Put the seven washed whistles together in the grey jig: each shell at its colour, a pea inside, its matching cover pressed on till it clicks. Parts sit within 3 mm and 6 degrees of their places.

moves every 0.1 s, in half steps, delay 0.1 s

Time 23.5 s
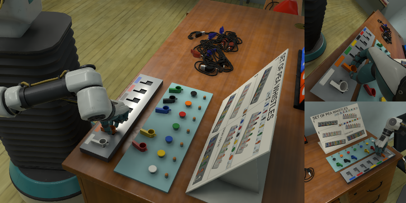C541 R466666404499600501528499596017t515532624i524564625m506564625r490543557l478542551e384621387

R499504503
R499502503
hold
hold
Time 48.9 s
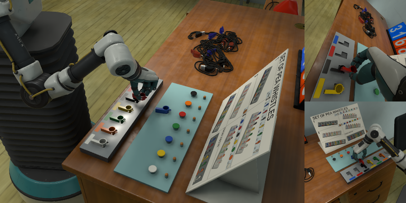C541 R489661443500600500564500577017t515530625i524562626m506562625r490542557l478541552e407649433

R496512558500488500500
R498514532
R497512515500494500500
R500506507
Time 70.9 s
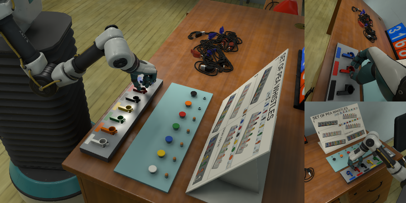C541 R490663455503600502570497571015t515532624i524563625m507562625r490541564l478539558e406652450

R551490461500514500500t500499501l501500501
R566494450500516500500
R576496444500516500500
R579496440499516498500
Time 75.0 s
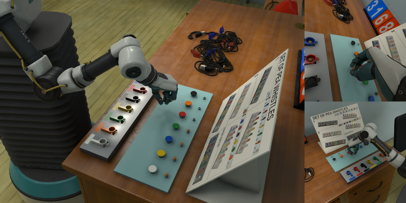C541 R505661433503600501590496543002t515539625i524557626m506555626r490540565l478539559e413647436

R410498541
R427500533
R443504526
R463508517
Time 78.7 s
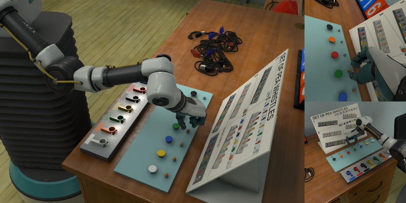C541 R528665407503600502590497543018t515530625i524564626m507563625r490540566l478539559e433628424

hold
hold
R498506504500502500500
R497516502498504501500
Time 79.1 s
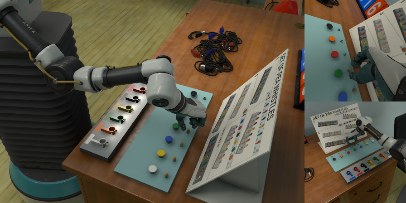C541 R528666407503600502590496543018t515530625i524564626m507563625r490540566l478539559e433628424

R497520502
R498516501500502500500
R498510501
R497504502t500507500i500494500m500495500
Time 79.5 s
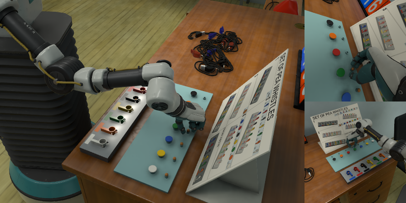C541 R527670407502600501591497541018t515530625i524564626m507563625r490540566l478539559e432629425

R498498504500498500500
R498496504500496500500t500507500i499494500m500494500
R499496503t500504499i499498499m500498499l501500500
Rt500504499i499498499m500498499r500500499l501500499
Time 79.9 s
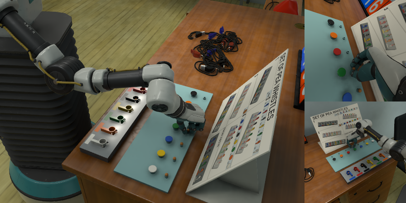C541 R527671407502600502591497542005t515537625i524557626m507557626r490540566l478539559e432629425

R498496501r499500500
R498492501i500498500m500498500r500500499
R497480502r500500498l500500499
R493466504l500500498
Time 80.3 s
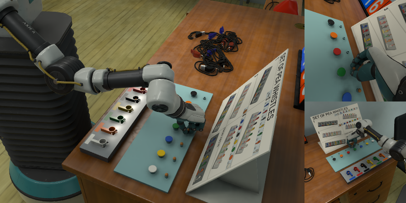C541 R527671407502600502590497543003t515538624i523557625m507556625r490540565l479539559e432629425

R475456512
R451454524
R425466534r500501499
R411480542
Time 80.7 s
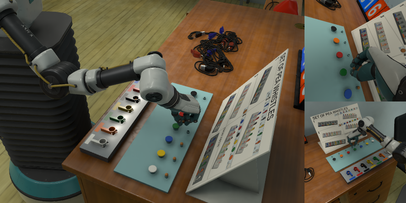C541 R521663410503600501591497542003t515538624i524556625m507556625r490540563l479539557e428632424

R402492546
R401496548
R401498548
R403498547
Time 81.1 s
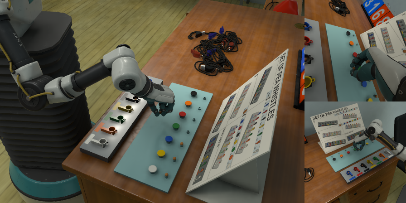C541 R502661419503600501591497542003t515538624i524556625m507556625r490541562l479539557e410642421

R406498545
R411500542
R426502536
R444504528
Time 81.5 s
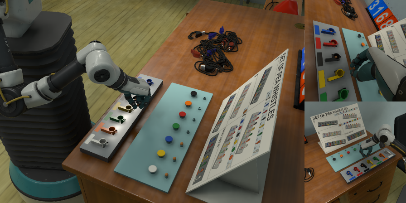C541 R484661427503600501591497542003t515538624i524556625m507556625r490541562l479539557e392647418

R466506517
R481508511
R491506505
hold
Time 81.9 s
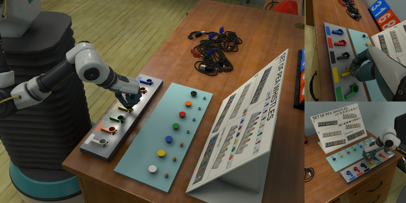C541 R478663430503600502591497542003t515538624i524556625m507556625r490541562l479539557e383648417

hold
hold
R498500501t500501500i500499500
R498502501t499500500i500499500m500499500
Rt500498500i500502500m500502500
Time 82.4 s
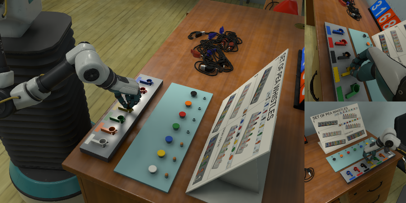C541 R477664430502600502590497542003t515538625i524556626m507556625r490541562l479539557e383648417

Rt500496500i500505500m500505500
Rt500493500i500508500m500508500r500500501l500500501
R501496502i500505500m500505500r500500502l500500502
R509488495t500497500
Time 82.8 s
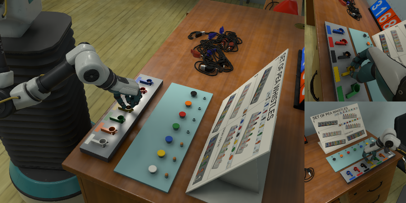C541 R477664430502600502590497542015t515532625i524562625m507562625r490541563l479539557e382648417

R517480485r500500502
R534482471l500500501
R551490456r500499501
R567496447r500499501
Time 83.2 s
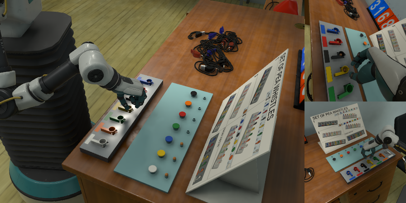C541 R482662426502600502590497543017t515531625i524563625m507563625r490541565l478539559e386646414

R575496438
R578494436499500498500
R579494433
R578496436
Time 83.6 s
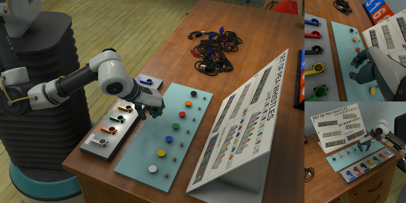C541 R498662413502600502590497543017t515531625i524563625m507563625r490540566l478539559e400642412

R577496437
R573496439
R568498442
R556506453
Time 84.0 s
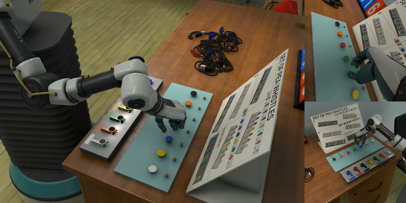C541 R513662400502600502590497543017t515531625i524563625m507563625r490540566l478539559e417634413

R539514468
R520516483
R508514493
R502506499
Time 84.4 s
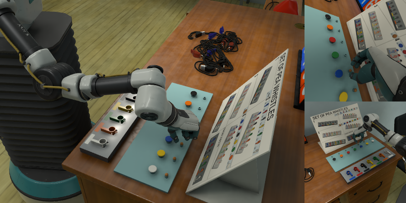C541 R521665393502600502590497543017t515531625i524563625m507563625r490540566l478539559e427626415

hold
hold
hold
R498508501500502500500
R498516501500504500500
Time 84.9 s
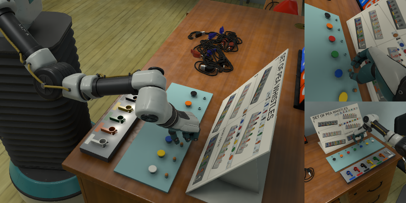C541 R521666393503600501590497543017t515531625i524563625m507563625r490540566l478539559e428626415

R498520501
R499516503
R498510504
R497504502t500506500i500495500m500495500
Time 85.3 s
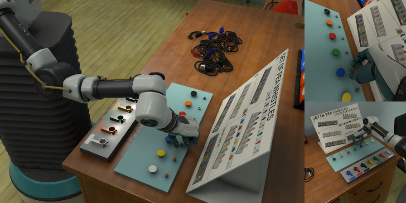C541 R521670393503600502591497541017t515531625i524563625m507563625r490540566l478539559e428627416

R498498501499498498500
R498496501499496498500t500506500i500495500m500495500
R499496503500496500500t500503499i500498500m500499500
Rt500504499i500498500m500498500r500500498l501500499
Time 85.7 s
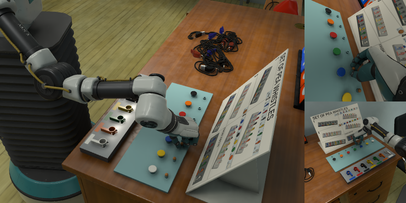C541 R521671393503600501590497543006t515537625i524558626m507558625r490540566l478539559e428627416

Ri500498499m500498499l501500498
R497494502r500500498
R497480502r500501498
R491464505500496500500t501503499l500501499
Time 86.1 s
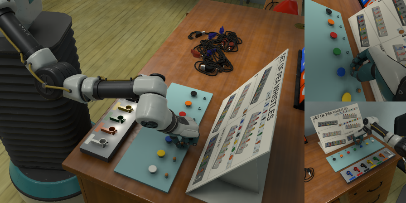C541 R521671393503600502590497543003t515538624i524556625m507556625r490540564l479539558e428627416

R475454512500488500500
R451454524500480500500
R428466535500478500500
R411480542500476500500t500502500
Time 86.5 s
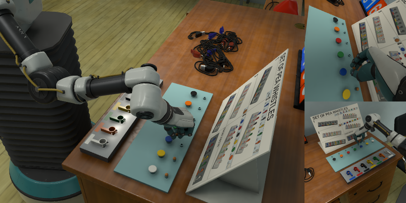C541 R515663396503600501586497551003t515539624i524557625m507556625r490541563l479540557e424628413

R404492549500476500500
R402494550501476502500
R402498550501476502500
R402498550503476501500
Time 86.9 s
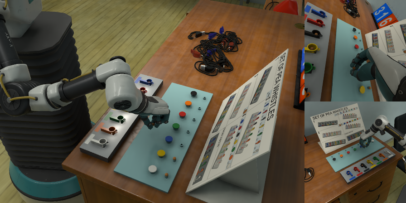C541 R496661405503600501577497564003t515539624i524557625m507557625r490541563l479540557e406634405

R405498548503476501500
R412498544501476502500
R427500538501476502500
R445504529503478501500
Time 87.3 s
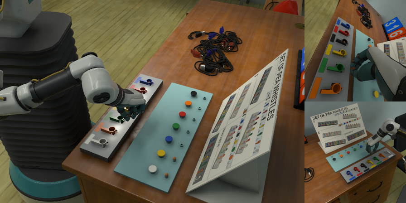C541 R478662414502600501565497576003t515539624i524557625m507557625r490541563l479540557e387630394

R464506518503484501500
R480508509501490502500
R491504505
hold
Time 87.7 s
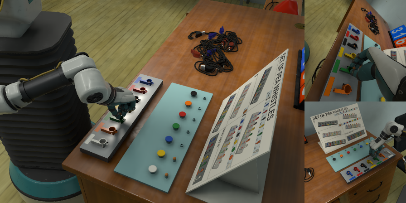C541 R472663417502600503557497582003t515539624i524557625m507557625r490541563l479540557e381626390

hold
hold
R498498501t500501499
R500500500t501500500i500499500
Rt500498500i500502500m500502500
